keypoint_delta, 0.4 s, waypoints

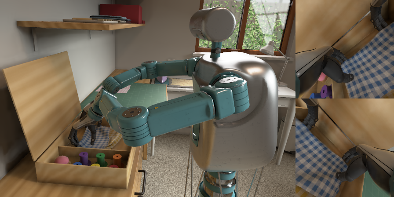R -257 493 1011, 4 100 0, -100 4 -4, 47, tips 15 16 124, 24 78 126, 6 78 125. L -249 494 834, 5 100 0, 100 -5 4, 47, tips 15 -16 124, 24 -77 125, 6 -78 126. Base. Camera 532, 1 32 95, 100 -4 0

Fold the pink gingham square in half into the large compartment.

R536441500470509499461489506t500500500i500500500m500500500 L525441497469509495461489503t500500500i500500500m500499500 B500500500
